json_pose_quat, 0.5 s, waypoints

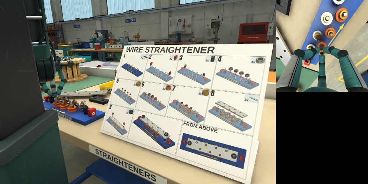R 415 175 79, 0 0 -100, -85 52 0, 13, tips 0 -15 152, 12 7 152, -14 8 152. Base. Camera -318 -270 295, 95 12 -28, 11 -99 -5
{"arm": {"position": [0.415, 0.175, 0.079], "rotation": [0.001, 0.490, -0.872, -0.001], "gripper": 0.013, "thumb": [0.000, -0.015, 0.152], "index": [0.012, 0.007, 0.152], "middle": [-0.014, 0.008, 0.152]}, "base": [0.000, 0.000, 0.000]}

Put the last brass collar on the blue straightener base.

{"arm": {"position": [0.415, 0.173, 0.068], "rotation": [-0.002, 0.483, -0.876, 0.002], "gripper": 0.000, "thumb": [0.000, -0.005, 0.147], "index": [-0.001, -0.001, 0.145], "middle": [-0.001, 0.001, 0.145]}, "base": [0.000, 0.000, -0.001]}
